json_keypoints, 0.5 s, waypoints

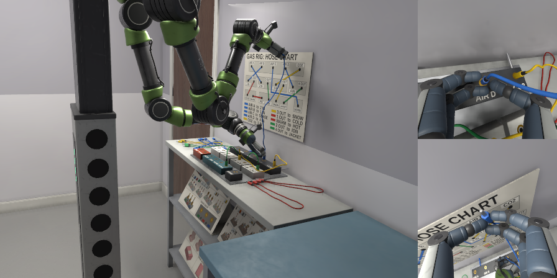R 647 12 1358, 88 -11 -47, -26 -93 -27, 0, tips 0 -8 129, 12 13 132, -12 2 129. L 621 55 910, 60 -35 -72, -29 -93 21, 6, tips 0 12 129, 12 -18 132, -12 -4 128. Base. Camera -215 -1118 1334, 41 88 -24, 91 -42 3
{"right": {"points": [541.8, 24.9, 1414.0, 649.7, 21.5, 1360.7, 644.6, 2.9, 1355.3], "thumb": [0.0, -8.2, 129.2], "index": [11.5, 12.7, 132.0], "middle": [-11.5, 2.5, 128.8]}, "left": {"points": [549.0, 97.2, 996.1, 617.4, 43.1, 912.5, 625.0, 67.6, 907.1], "thumb": [0.0, 12.4, 128.7], "index": [11.5, -17.7, 132.3], "middle": [-11.5, -4.2, 127.9]}, "base": [0.0, 0.0, 0.000]}

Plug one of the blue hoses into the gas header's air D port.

{"right": {"points": [541.4, 24.8, 1414.0, 649.5, 21.7, 1360.8, 644.2, 2.5, 1355.2], "thumb": [0.0, -4.4, 128.0], "index": [11.5, 2.8, 126.1], "middle": [-11.5, 2.4, 128.9]}, "left": {"points": [549.5, 97.6, 998.2, 616.9, 40.5, 915.4, 626.4, 71.0, 908.6], "thumb": [0.0, 13.6, 129.6], "index": [11.5, -13.0, 130.7], "middle": [-11.5, -12.6, 130.6]}, "base": [0.1, -0.1, 0.000]}
